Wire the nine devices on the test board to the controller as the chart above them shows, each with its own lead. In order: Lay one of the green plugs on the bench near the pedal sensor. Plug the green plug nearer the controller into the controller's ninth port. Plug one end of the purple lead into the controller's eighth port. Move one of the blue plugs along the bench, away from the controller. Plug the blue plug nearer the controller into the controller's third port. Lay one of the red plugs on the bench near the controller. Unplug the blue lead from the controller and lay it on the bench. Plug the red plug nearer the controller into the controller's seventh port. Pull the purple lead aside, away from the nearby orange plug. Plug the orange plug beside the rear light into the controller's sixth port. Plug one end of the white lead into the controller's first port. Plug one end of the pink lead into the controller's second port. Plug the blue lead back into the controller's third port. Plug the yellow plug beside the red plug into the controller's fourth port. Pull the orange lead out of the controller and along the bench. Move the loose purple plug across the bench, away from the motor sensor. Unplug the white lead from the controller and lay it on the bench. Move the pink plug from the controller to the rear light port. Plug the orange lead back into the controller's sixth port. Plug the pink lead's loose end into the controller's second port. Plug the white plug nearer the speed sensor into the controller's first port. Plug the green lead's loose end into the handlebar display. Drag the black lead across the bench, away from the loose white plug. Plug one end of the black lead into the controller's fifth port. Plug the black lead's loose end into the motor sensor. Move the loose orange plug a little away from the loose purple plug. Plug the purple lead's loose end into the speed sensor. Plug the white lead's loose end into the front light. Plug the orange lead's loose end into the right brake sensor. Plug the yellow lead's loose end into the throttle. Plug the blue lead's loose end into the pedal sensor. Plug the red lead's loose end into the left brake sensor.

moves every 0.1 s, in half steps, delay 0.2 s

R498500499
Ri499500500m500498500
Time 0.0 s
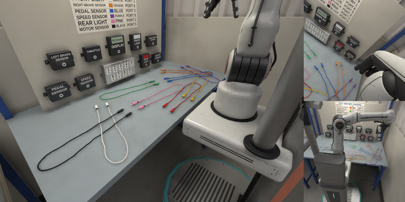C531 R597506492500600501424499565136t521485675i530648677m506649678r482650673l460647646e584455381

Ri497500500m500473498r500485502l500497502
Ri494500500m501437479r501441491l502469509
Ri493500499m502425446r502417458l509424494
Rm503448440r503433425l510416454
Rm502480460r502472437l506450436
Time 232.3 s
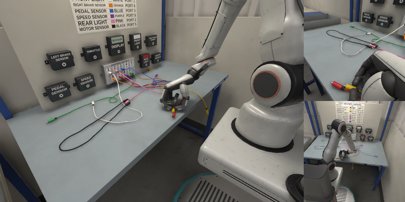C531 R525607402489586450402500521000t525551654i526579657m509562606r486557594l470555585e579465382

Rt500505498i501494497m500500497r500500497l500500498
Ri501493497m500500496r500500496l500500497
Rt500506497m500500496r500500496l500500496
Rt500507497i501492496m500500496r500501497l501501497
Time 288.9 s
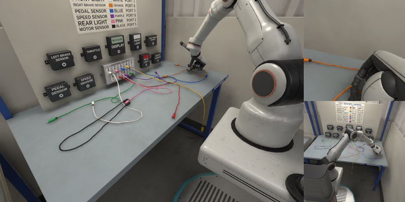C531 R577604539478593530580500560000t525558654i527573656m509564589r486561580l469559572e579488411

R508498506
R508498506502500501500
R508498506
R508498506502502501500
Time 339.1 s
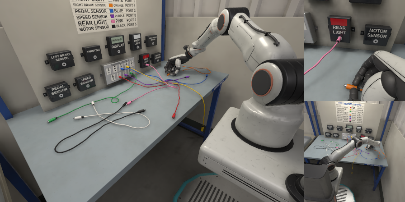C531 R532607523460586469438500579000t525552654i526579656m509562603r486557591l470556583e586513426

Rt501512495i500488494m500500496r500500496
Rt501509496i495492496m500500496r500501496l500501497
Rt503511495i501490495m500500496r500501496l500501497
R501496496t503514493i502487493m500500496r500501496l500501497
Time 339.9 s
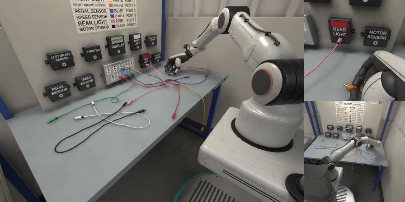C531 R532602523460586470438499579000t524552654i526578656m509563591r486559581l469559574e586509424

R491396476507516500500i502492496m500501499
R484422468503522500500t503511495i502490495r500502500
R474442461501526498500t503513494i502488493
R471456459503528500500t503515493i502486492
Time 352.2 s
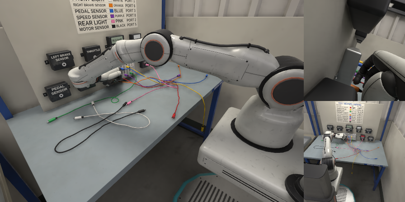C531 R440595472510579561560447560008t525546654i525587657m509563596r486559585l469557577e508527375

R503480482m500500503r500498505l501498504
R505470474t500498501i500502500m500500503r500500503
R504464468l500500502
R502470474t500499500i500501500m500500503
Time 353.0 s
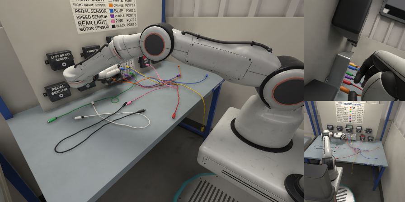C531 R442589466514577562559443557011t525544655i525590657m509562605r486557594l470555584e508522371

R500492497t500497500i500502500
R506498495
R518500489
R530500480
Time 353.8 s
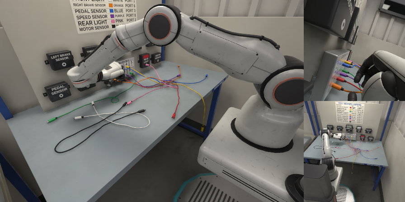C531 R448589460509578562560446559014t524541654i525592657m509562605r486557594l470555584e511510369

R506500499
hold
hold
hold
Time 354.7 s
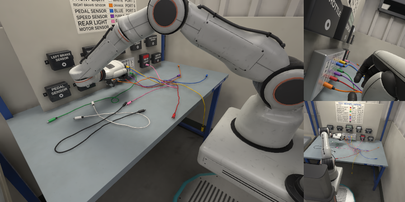C531 R452586456510579561558446561014t525541654i525592657m509562605r486557594l470555584e515501367

R526480475480470487500
R526482475477466488500
R529484474474464491500
R530486473474462495500
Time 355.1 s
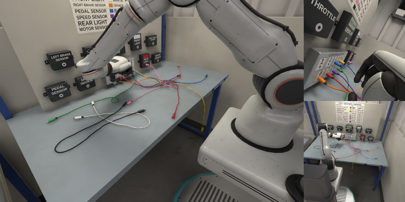C531 R457581450506585553540449576015t525541654i525592657m509562605r486557594l470555584e526485363

R531488471472460497500
R533488469472460501500
R533488469474460505500
R533490469474460508500
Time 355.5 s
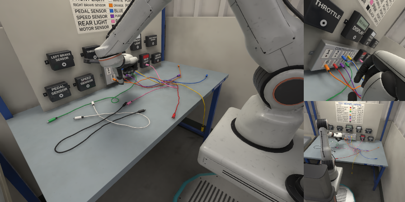C531 R462579443497593537512464592015t525541654i525592657m509562605r486557594l470555584e543470359

R531492471476464509500
R530494473478466513500
R531496471479466515500
R531498471480468517500
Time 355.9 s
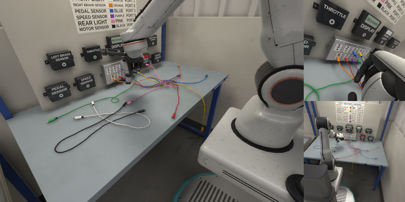C531 R468578435485597517485481597015t525541654i525592657m509562605r486557594l470555584e562460356

R529498471480470517500
R529500474483470520500
R528504476485472521500
R527514473483474520500
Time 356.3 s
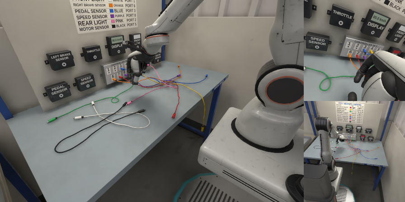C531 R473578427472596497462492592015t525541654i525592657m509562605r486557594l470555584e575457353

R523518475483476520500
R521534481483480517500
R517546487484486511500
R510550493486492502500
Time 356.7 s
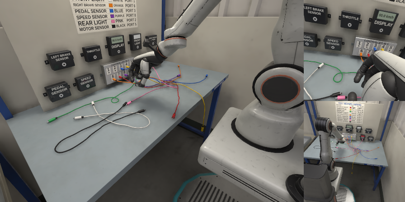C531 R478580420460590480445494583015t525541654i525592657m509562605r486557594l470555584e579456354

R504538498491498498500
R503522500
hold
hold
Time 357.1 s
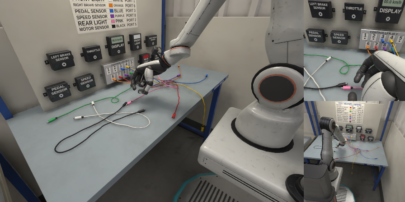C531 R480589418459586469439500579015t525541654i525592657m509562605r486557594l470555584e573459362

hold
R490512503
R478524506498502499500
R474530508
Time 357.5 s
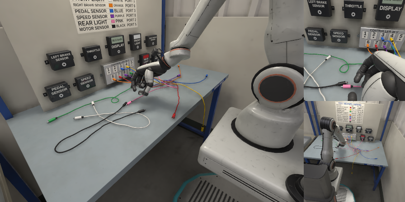C531 R480590418459586469439500580015t525541654i525592657m509562605r486557594l470555584e573459362

R475528507
R475528507502502501500
R477528508
R478528506502502501500
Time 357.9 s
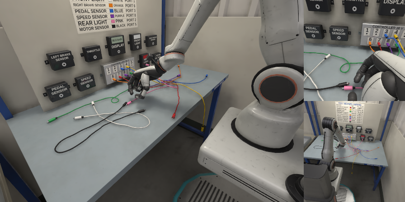C531 R475596419459586468440501580015t525541654i525592657m509562605r486557594l470555584e567462368

R478526506
R486524505
R496518502502502501500
R502514501
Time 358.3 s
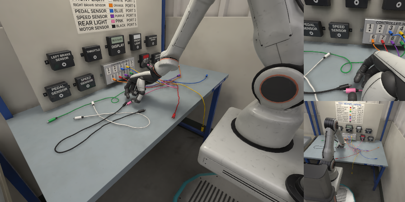C531 R469603421459586469440501580015t525541654i525592657m509562605r486557594l470555584e560466373

R502510501
R502508501
hold
R503500500
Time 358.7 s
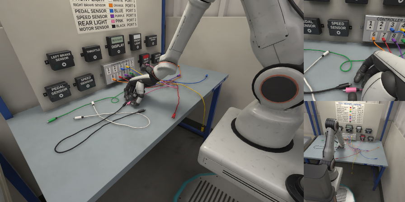C531 R469607421458586469441500581015t525541654i525592657m509562605r486557594l470555584e558468376

Ri499501500
hold
R501500498t500504500i500497500
Rt500506500i501496500
Ri501496500
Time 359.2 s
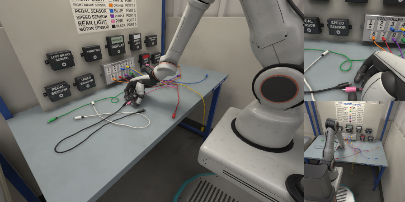C531 R469607422458586470441500581015t525541654i524592656m509562605r486557594l470555584e557468376

Ri500496500
Ri500496500
Rt499502500i500496500
Rt499503500i500496500
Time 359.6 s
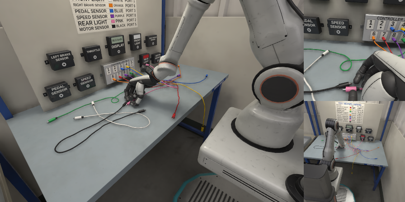C531 R469607421458586470441500581007t525546654i525587656m509562605r486557594l470555584e557468376

Rt499503500i500496500
Rt500504500i501495500
Ri501495500
Rt500499500i500499500
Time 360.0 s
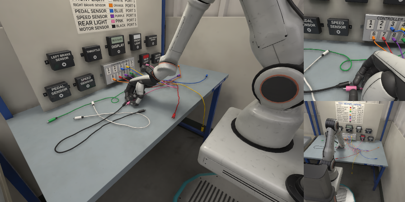C531 R469607421458586470441500581002t525549654i526582656m509562605r486557594l470555584e557468376

Rt500506497i501494496m500500498r500500498l501501499
Rt501513493i502488492m500499495r500500496l501501497
Rt502519491i503483490r500500496l501501496
Rt501514493i502489494m500500495r500500496l501501496
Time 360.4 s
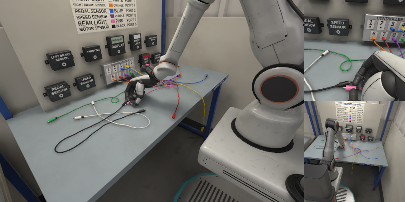C531 R469607421458586470441500581000t525550654i526579656m509562605r486557593l470555584e557468376

Rt500510495i499491496m500500495r500500496l501501496
Rt500508497i497493497m500500496r499500496
Rt501507497m500500496r499501496l500501497
Rm500500496r500501496l500501497
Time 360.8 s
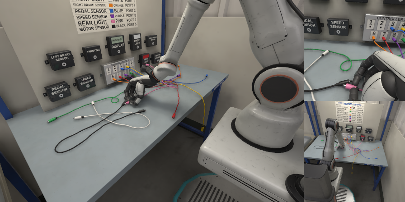C531 R469607421458586470441500581000t525552653i527578655m509562598r486557588l470557579e557468376

Rm500500496r500501496l500501497
Rm500501496r500501496l500501497
hold
Rm500502498r499502498
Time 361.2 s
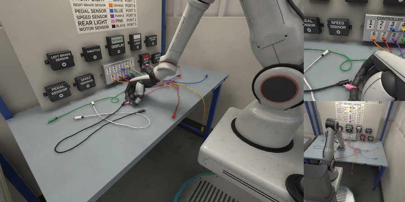C531 R469607421458586470441500581000t525552654i526578656m509562592r486558582l470558574e557468376

hold
hold
hold
hold
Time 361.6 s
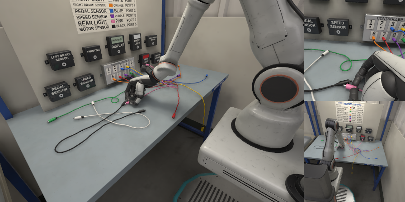C531 R469607421458586470441500581000t525552654i526578656m509564589r486560580l469559573e557468376

Rt501509496r500501499
Rt502511495i502491495
Rt502513494i502489494
Rt502511495i502490495r500501499l500501499
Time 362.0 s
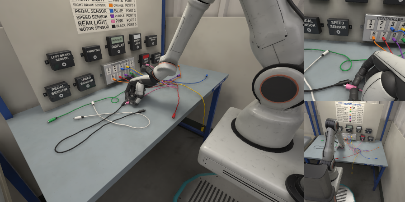C531 R469607421458586470441500581000t525552654i526578656m509564589r486560580l469559573e557468376

Rt501507496i501493497m500500499
hold
hold
Rt501508497
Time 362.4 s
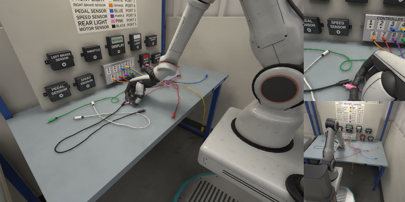C531 R469607421458586470441500581000t525552654i526578656m509564589r486561579l469560572e557468376

R503488500
R502468501503500502500
R500440507506504502500
R498418516510510497500
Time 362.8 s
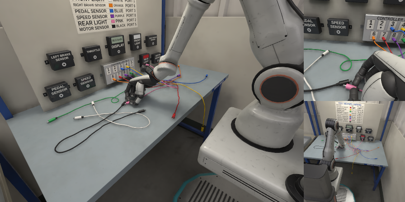C531 R469606422458586470441500581000t525552654i526578656m509564588r486561579l469560572e559467374

R497414525510518490500t502509496m500500501l501499501
R495432526507522483500t502511494i502491495
R493448530507526480500t502513494i502489494
R492456531508530479500t502514493i503487493
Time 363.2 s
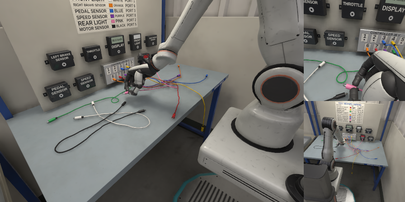C531 R468591425458588478448497585000t525552654i526579656m509564588r486561579l469560572e566461366

R492464531511534478500t502516492i503485492
R492468531514534481500t502518490i503483490
R491472533519536484500
R491478533522538487500t503520490i503482490
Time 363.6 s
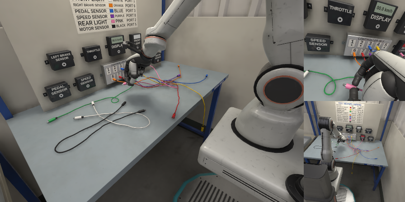C531 R467582432469594491468498595000t525552654i527578656m509564589r486561579l469559572e567460359

R488482533526538489500
R487486535526540492500
R485488536531542495500
R484492538534542498500
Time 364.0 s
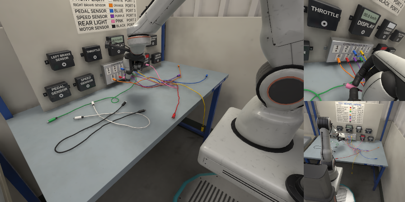C531 R466578440478597512494486599000t525553654i526578656m509564589r486561579l469559572e560462359

R480498540538540503500
R475504547540540507500
R475510551539538511500
R470516557536536515500
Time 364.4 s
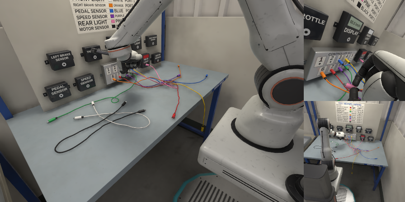C531 R463576450488591540524464590000t525553654i526578656m509564589r486561579l469559572e545469361

R470522560529528514500
R470526557519518511500
R474524548511510508500
R479518535505504506500
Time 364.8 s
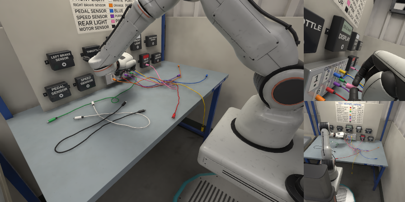C531 R457578464493578563549448570000t525553654i526578656m509564589r486561579l469559572e527486367

R489512519
R497504508
Rt503517491i504483491
Rt502513493i503487493m500501499l500501499
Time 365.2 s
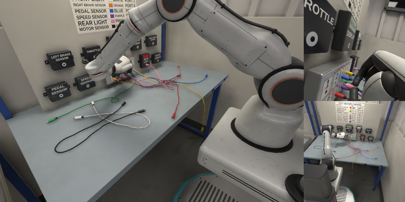C531 R452582472493575566555447565000t525553654i526578656m509564589r486561579l469559572e521496372

Rt502509496i502492496m500501498r499501499
Rt501509496m500500499
hold
Rl501499501
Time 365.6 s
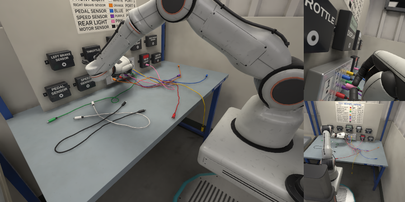C531 R452582472493574566555447565000t525552654i527578657m509565588r486561579l468560571e521496372

hold
hold
hold
Rm500500501r500499500
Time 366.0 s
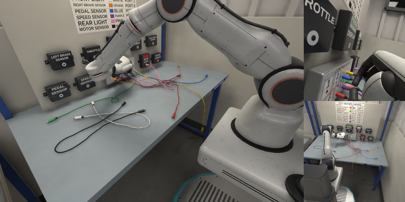C531 R452582472493574566555447565000t525552655i527578657m509564588r485562579l468560572e521496372

hold
hold
hold
hold
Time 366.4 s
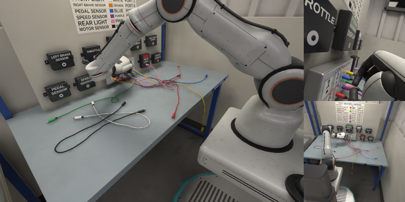C531 R452582472493574566555447565000t525552655i527578657m509564589r485561579l469559572e521496372

hold
hold
hold
hold
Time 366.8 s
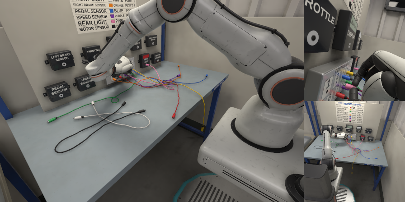C531 R452582472493574566555447565000t525552655i527578657m509564589r485561579l469559572e521496372

hold
hold
hold
hold
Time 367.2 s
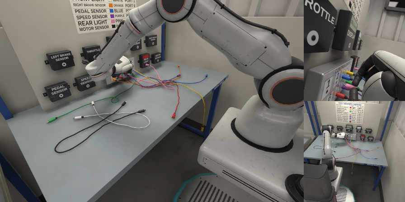C531 R452582472493574566555447565000t525552655i527578657m509564589r485561579l469559572e521496372

hold
hold
hold
hold
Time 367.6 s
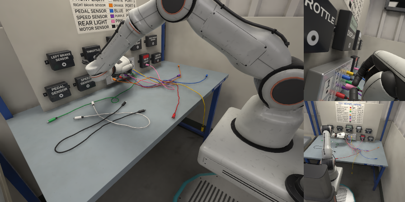C531 R452582472493574566555447565000t525552655i527578657m509564589r485561579l469559572e521496372

hold
hold
hold
hold
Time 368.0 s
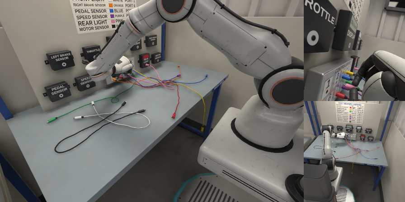C531 R452582472493574566555447565000t525552655i527578657m509564589r485561579l469559572e521496372

hold
hold
Rt503509495i501492496r500501500
hold
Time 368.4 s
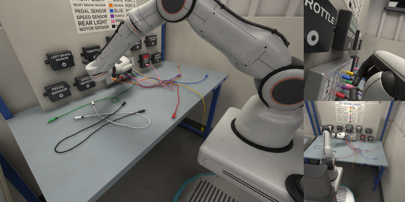C531 R452582472493574566555447565000t525552655i527578657m509564589r485561579l469559572e521496372

hold
hold
hold
hold
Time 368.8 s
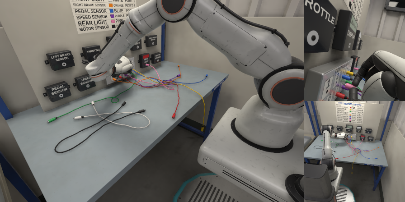C531 R452582472493574566555447565000t526552654i526578657m509564589r486561579l469559572e521496372

hold
hold
hold
hold
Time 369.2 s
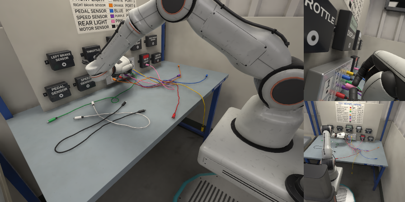C531 R452582472493574566555447565000t526552654i526578657m509564589r486561579l469559572e521496372

hold
hold
hold
R496500505500504500500
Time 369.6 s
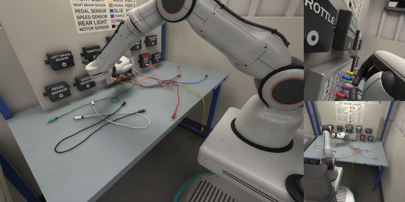C531 R452582472493574566555447565000t526552654i526578657m509564589r486561579l469559572e521496372

R491500508498508499500
R489500512498508496500
R489498512498506496500t501511495i502490495
R492500507498504499500t501510495
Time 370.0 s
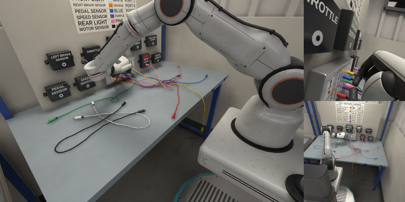C531 R451583473495575566557447563000t526552654i526578657m509564589r486561579l469559572e519498373

R494500505i501491495
R496498505t501509496i501492496
R498496506i501492496
R499498504
